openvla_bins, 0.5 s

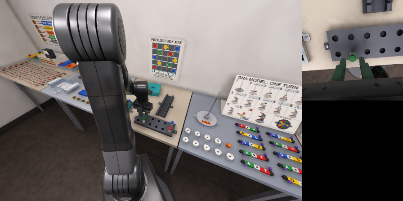R -50 103 723, 0 74 67, 91 28 -30, 31. Base. Camera 1443, 0 -75 -67

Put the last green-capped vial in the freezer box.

128 129 129 128 128 128 71 128 128 128
